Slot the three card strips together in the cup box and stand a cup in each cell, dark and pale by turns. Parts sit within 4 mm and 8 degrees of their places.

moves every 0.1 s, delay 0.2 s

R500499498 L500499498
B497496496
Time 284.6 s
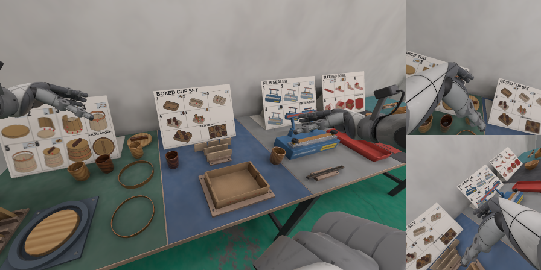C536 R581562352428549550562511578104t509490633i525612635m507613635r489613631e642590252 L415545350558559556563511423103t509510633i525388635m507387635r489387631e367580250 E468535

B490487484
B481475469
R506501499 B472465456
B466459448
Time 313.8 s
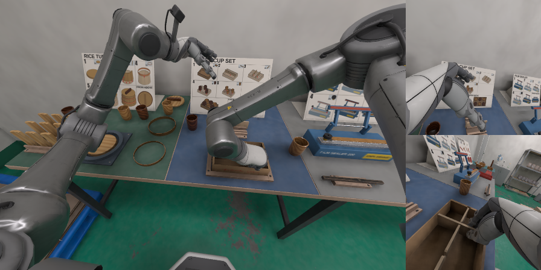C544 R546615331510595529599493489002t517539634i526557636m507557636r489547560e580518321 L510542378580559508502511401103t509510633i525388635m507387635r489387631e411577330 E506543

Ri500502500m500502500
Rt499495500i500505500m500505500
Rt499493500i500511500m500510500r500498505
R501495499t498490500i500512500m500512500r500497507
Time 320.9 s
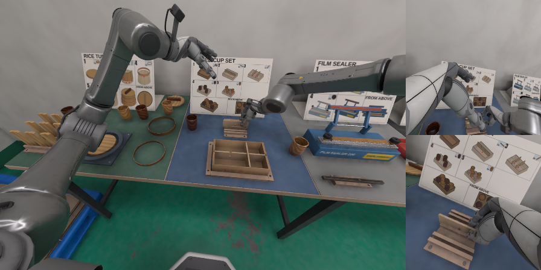C544 R550613390471596503510500600001t517541634i526557636m507558635r489546560e615524307 L510542378580559508502511401103t509510633i526388635m507387635r489457582e411577330 E506543

Rt499512496 Lr500500495
R499495499t499512496 L496501500500499500500t501495501i500504501m500503500r500500498
R499488499t499512496 L489504502499497501500t501491501i500508501m500507500
R499481498t499512496e500492497 L477509505498494503500t502489500i500510500m500510500
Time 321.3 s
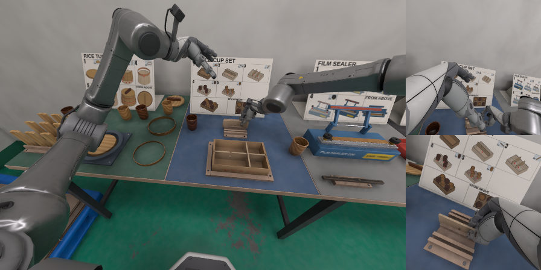C544 R550613390471596503510500600001t517541634i526557636m507558635r489546560e615523307 L510543378580559508502511401103t509509633i526389635m507388635r489457571e410577330 E506543

R499476498t499512496e500489496 L465515508497491504500t502490500i500510500m500511500
R499476496500502500500t499512496 L456519510496488505500t500499500i500499500m500502500
R498482492500505500500t499512496 L453521512495487505500t500488501i500506501m500508500r500500498
R495489486500510500500t499512496 L453521512495488505500t500498500i500502500m500502500r500499500e476502485
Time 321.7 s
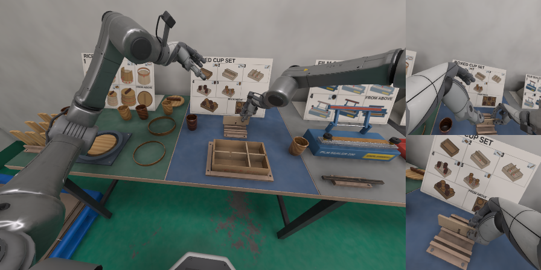C544 R550604390471596503511500599001t517541634i526557636m507558635r489546560e616518305 L496549382575564516514507401081t511497634i526400636m506399635r489457571e401577326 E506543

R492494480500515500500t499512496 L453522513495488506500i500501499m500504500r500500501e478503485
R490497476501518500500t499512496 L453522513495487506500i500500499r500500501e478501485
R491498475501519500500t499512496 L453521513495487506500t500495500m500504500e479500485
R491498475501520500500t498512496 L454521512495487506500t501483499i499507500m500509499r500500497e481499486
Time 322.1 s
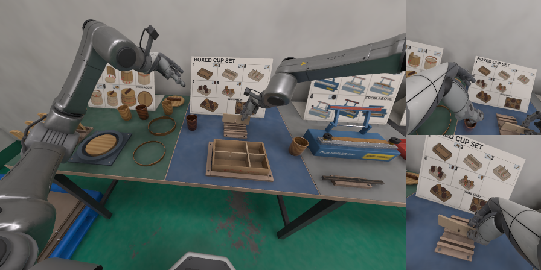C544 R548601382471595510530499595001t517541634i526557636m507558635r489546560e612510304 L475559389567571524532501405076t511495634i526401636m506403635r489456572e390578318 E506543

R491498474501520499500t498512496m500497499 L454521513495487506500t500500499i500501500m501500500r500501500e482499486
R490499474501519499500t498512496 L454522513495487506500t499507500m500496500r500500501e484499487
R490498475501519499500t498512496 L454521513496487506500e486498488
R490499474501520500500t498512496m500496498 L454521513496487506500e488498489
